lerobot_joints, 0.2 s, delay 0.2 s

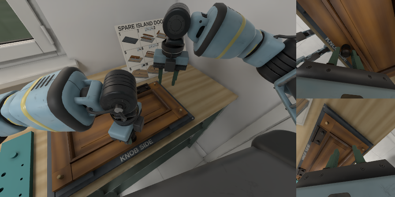R joints 122 41 -78 100 93 -102 87, 520 -200 142, 0 0 -100, -45 -89 0, 42. L joints 114 12 -83 113 -94 98 156, 375 -15 66, 0 0 -100, 83 -56 0, 36. Torso joints 359. Base. Head -17 49. Camera 205 -23 437, 63 -20 -75, -30 -96 0
{"right_j1.pos": 122.1, "right_j2.pos": 40.5, "right_j3.pos": -78.3, "right_j4.pos": 100.3, "right_j5.pos": 93.3, "right_j6.pos": -102.0, "right_j7.pos": 86.9, "right_grip.pos": 38, "left_j1.pos": 114.0, "left_j2.pos": 11.6, "left_j3.pos": -83.1, "left_j4.pos": 112.9, "left_j5.pos": -93.6, "left_j6.pos": 97.8, "left_j7.pos": 156.5, "left_grip.pos": 32, "t1.pos": 358.7, "forward.pos": 0.0, "left.pos": 0.0, "turn_left.pos": 0.0, "pan.pos": -17.2, "tilt.pos": 48.7}

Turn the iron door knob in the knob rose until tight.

{"right_j1.pos": 122.1, "right_j2.pos": 40.5, "right_j3.pos": -78.3, "right_j4.pos": 100.3, "right_j5.pos": 93.3, "right_j6.pos": -102.0, "right_j7.pos": 86.9, "right_grip.pos": 38, "left_j1.pos": 113.8, "left_j2.pos": 11.5, "left_j3.pos": -82.9, "left_j4.pos": 112.9, "left_j5.pos": -93.8, "left_j6.pos": 98.0, "left_j7.pos": 164.4, "left_grip.pos": 0, "t1.pos": 358.7, "forward.pos": 0.0, "left.pos": 0.1, "turn_left.pos": 0.0, "pan.pos": -17.2, "tilt.pos": 48.7}
